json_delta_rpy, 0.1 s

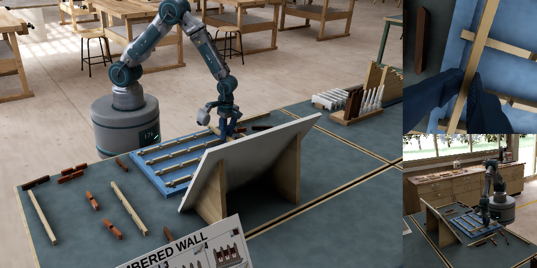R 539 90 45, -1 -2 -100, -38 -92 3, 11. Base. Camera 1267 -1145 825, -50 72 -47, 82 57 0

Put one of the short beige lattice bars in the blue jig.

{"arm": {"position": {"x": -0.1, "y": 0.4, "z": -2.2}, "grip": 0.00}}
